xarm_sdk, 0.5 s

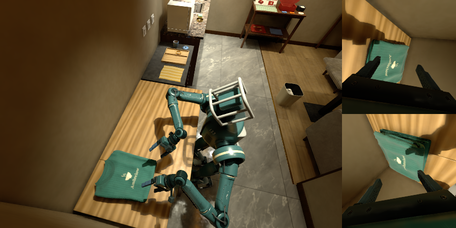R 476 125 209, 75 29 -60, -65 17 -74, 95. L 518 332 211, 80 4 -60, 59 -16 79, 94. Base. Camera 439 529 1159, -7 -60 -80, -100 8 3
right.set_servo_cartesian([476.1, 125.5, 208.9, -129.0, 18.8, -83.2])
right.set_gripper_position(730)
left.set_servo_cartesian([518.5, 331.9, 210.5, 127.0, -8.9, 86.4])
left.set_gripper_position(728)
base.move(0.0, 0.0, 0.0)

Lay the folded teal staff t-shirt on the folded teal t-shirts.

right.set_servo_cartesian([491.0, 99.3, 275.0, -133.2, 20.6, -84.6])
right.set_gripper_position(850)
left.set_servo_cartesian([527.8, 314.8, 275.3, 128.4, -9.3, 86.2])
left.set_gripper_position(850)
base.move(-0.1, -0.2, 0.0)
